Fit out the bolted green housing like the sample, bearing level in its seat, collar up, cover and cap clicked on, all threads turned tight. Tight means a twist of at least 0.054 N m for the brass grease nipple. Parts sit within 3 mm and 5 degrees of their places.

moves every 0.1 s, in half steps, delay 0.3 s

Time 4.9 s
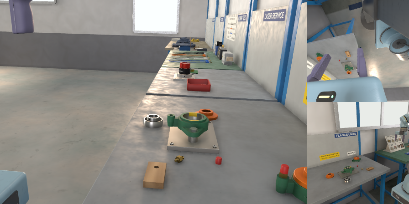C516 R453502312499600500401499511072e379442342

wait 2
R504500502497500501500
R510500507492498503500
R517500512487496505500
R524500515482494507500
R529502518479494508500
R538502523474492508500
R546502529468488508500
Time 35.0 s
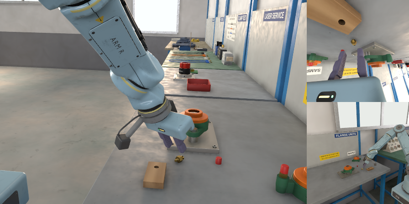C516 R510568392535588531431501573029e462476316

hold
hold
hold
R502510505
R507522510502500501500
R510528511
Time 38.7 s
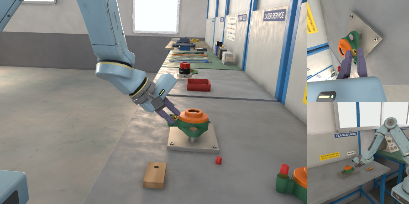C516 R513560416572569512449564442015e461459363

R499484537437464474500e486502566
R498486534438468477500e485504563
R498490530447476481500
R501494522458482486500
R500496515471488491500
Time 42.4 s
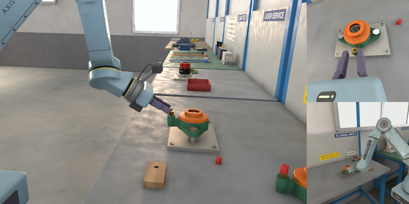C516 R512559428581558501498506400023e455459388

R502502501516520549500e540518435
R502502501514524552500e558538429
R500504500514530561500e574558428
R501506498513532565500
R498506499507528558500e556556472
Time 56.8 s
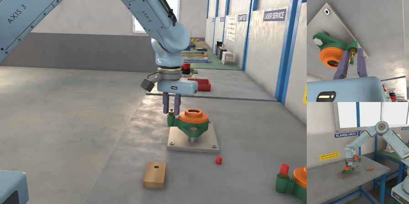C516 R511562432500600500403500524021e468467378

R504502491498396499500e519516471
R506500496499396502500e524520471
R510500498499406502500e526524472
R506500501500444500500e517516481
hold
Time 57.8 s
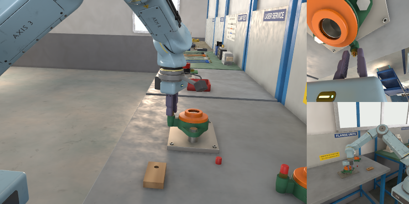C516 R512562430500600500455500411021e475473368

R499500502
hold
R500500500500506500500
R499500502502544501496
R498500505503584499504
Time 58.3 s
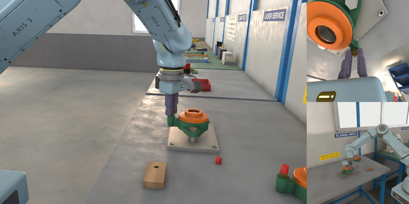C516 R512562430500600499437499422013e474472370

R498500505501600498500e484488521
R498500505500604500500
R499500506500604500500
R499500506500608500500
R501500507500608500500
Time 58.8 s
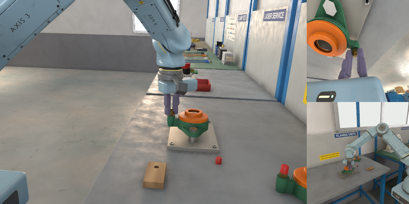C516 R512562431500600500404500473013e471470374

R501500507500610500500e486492527
R502500505500608500500
R502500505500610500500
R502500505500614500500
R503500503502614501500e484494526
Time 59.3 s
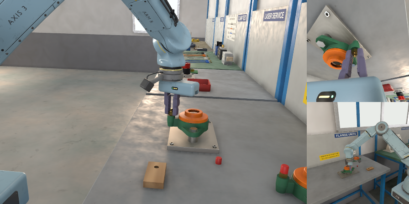C516 R512562433500600500427500569013e466467382

R503500503502614501500
R504500502502616501500
R502500501502612501500e484496526
R502500501502614501500
R500500500502616501500
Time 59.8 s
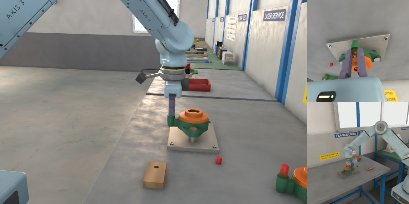C516 R514562433500600500527500596013e462465390

R498500499502614501500e484498526
R498500499502612501500
R496500498502612501500
R496500500502614501500
R494500499502612501500e481500527
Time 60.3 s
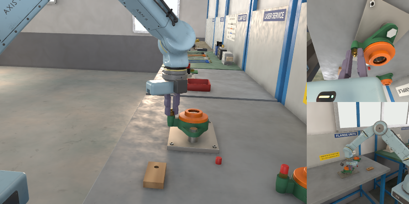C516 R515562431500600499598500520013e457465398

R493500501502612501500
R492500503502616501500
R492500503501590498500
R494500504501546498500
R496500505502512501510
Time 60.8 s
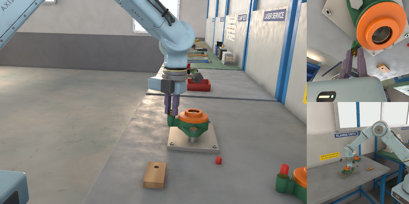C516 R515562430500600499563500423013e451465407

R499500502502500501508
R500500500502482501500
R504500502500446500500
R505498504500418500500
R506500507500402500500
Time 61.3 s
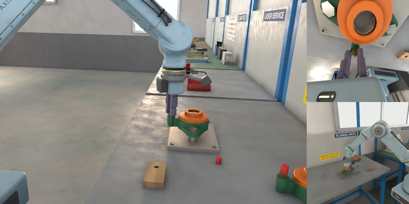C516 R514562429500600500537500407021e450465408

R505500509500394500500
R505500509500392500500
R502500510500392500500
R500500509497388501500
R499500508497390501500
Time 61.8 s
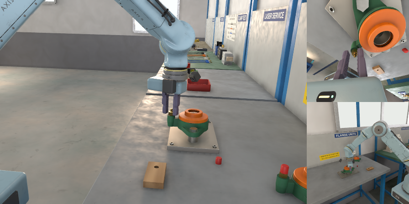C516 R515562431500600500594500465021e455465402

R497500507500390500500e520502470
R495500506500390500500e519500467
R493500506500392500500
R491502505500392500500
R492500503500392500500
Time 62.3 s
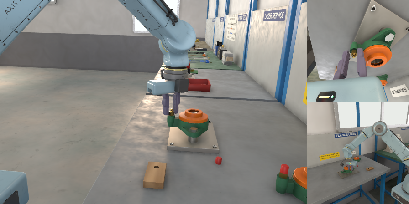C516 R515562433500600500576500565021e460465394

R491500500498390499500
R490500498498392499500e516502470
R491500496500392500500e517504466
R494500495500390500500e516504468
R494500495498390499500e516506470
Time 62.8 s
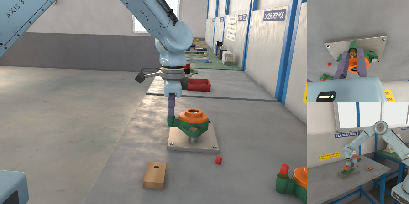C516 R513562434500600499483501598021e463466387

R497500492498392499500
R500500489500396500500
R501500494500434500500
R501500498500474500500
hold
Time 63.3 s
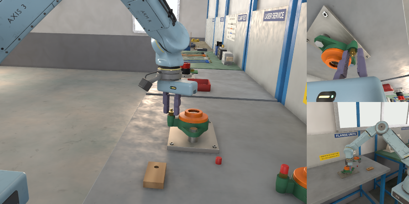C516 R511562433500600500406500535021e468467379

hold
R500500500500502500489
hold
hold
hold
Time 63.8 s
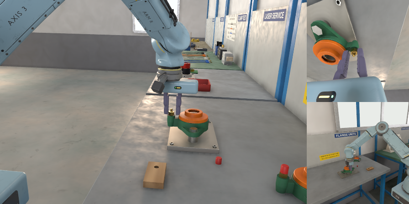C516 R511562432500600500401500515021e468467378

R498500499500504500500
R499500502500540500495
R500500504501582503500
R501500507501602503500e487496525
R502500505500606500500
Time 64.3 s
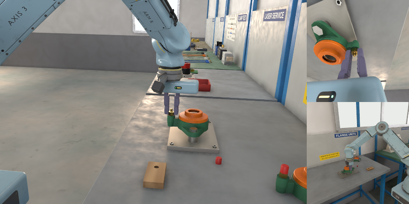C516 R512562432501600500402501520014e467467379

R502500505500608500500
R502500505502608501500
R503500503502608501500e487496525
R503500503502606501500
R501500503502604501500
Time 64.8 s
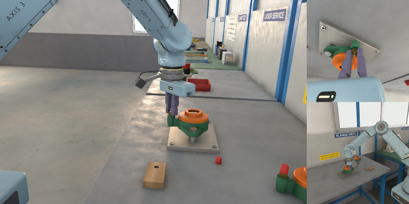C516 R513562433500600500461500592013e463465387

R501500503502606501500
R500500500501606503500e487498525
R500500500502606501500
R500500500502606501500
R498500499502606501500
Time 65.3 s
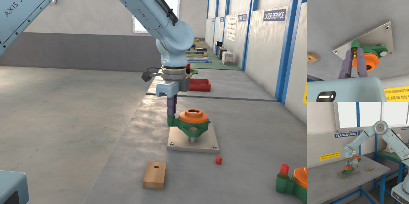C516 R515562432500600499557500582013e459465394

R497500501502608501500e485500524
R496500500502606501500
R496502500502596501500
R495502502502580501500
R494502504502570501500
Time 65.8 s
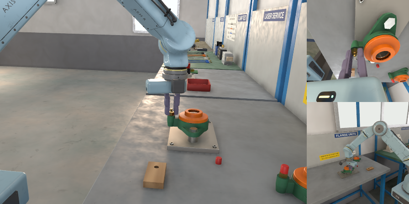C516 R515562431500600499600500496013e455465401

R494502504503562499500
R494502504503558499500
R496502505502550501500e493500510
R496502505502532501500
hold
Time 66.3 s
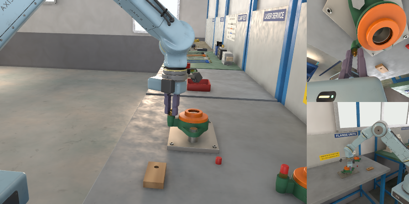C516 R515562430500600499574499432013e451465407

hold
hold
hold
R497500507502516501500
R495500506502528501500
R495500506502520501500
